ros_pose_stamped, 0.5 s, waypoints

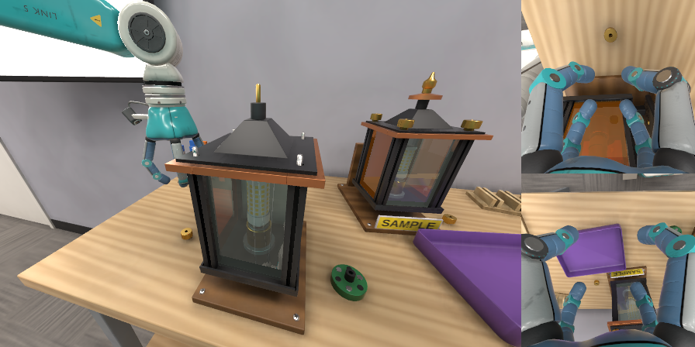R 274 -327 1096, 1 -1 -100, 76 65 0, 78, tips 0 -46 123, 45 0 123, 0 46 123, -46 0 123. L 443 223 932, 0 1 -100, 79 62 1, 41, tips 0 27 123, 27 0 123, 0 -27 123, -27 0 123. Base. Head 10 24. Camera 167 16 1073, 90 16 -41, 18 -98 0
right_pose: {position: {x: 0.2744, y: -0.3269, z: 1.0961}, orientation: {x: 0.420, y: 0.908, z: -0.001, w: 0.006}}
right_gripper: {position: 0.0782}
right_thumb: {thumb_x: 0.0000, thumb_y: -0.0456, thumb_z: 0.1231}
right_index: {index_x: 0.0452, index_y: 0.0000, index_z: 0.1229}
right_middle: {middle_x: 0.0000, middle_y: 0.0460, middle_z: 0.1229}
right_ring: {ring_x: -0.0461, ring_y: 0.0000, ring_z: 0.1231}
left_pose: {position: {x: 0.4427, y: 0.2226, z: 0.9318}, orientation: {x: -0.438, y: -0.899, z: -0.005, w: 0.002}}
left_gripper: {position: 0.0407}
left_thumb: {thumb_x: 0.0000, thumb_y: 0.0272, thumb_z: 0.1230}
left_index: {index_x: 0.0269, index_y: 0.0000, index_z: 0.1230}
left_middle: {middle_x: 0.0000, middle_y: -0.0269, middle_z: 0.1230}
left_ring: {ring_x: -0.0272, ring_y: 0.0000, ring_z: 0.1232}
base: {forward: 0.0000, left: 0.0000, turn_left: 0.000}
head: {pan: 0.178, tilt: 0.422}

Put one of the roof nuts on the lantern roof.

right_pose: {position: {x: 0.2746, y: -0.3270, z: 1.0959}, orientation: {x: 0.420, y: 0.908, z: -0.001, w: 0.006}}
right_gripper: {position: 0.0781}
right_thumb: {thumb_x: 0.0000, thumb_y: -0.0450, thumb_z: 0.1233}
right_index: {index_x: 0.0457, index_y: 0.0000, index_z: 0.1226}
right_middle: {middle_x: 0.0000, middle_y: 0.0465, middle_z: 0.1229}
right_ring: {ring_x: -0.0459, ring_y: 0.0000, ring_z: 0.1226}
left_pose: {position: {x: 0.4475, y: 0.2446, z: 0.8074}, orientation: {x: -0.297, y: -0.955, z: -0.005, w: 0.003}}
left_gripper: {position: 0.0410}
left_thumb: {thumb_x: 0.0000, thumb_y: 0.0267, thumb_z: 0.1236}
left_index: {index_x: 0.0267, index_y: 0.0000, index_z: 0.1231}
left_middle: {middle_x: 0.0000, middle_y: -0.0272, middle_z: 0.1231}
left_ring: {ring_x: -0.0269, ring_y: 0.0000, ring_z: 0.1234}
head: {pan: 0.177, tilt: 0.422}
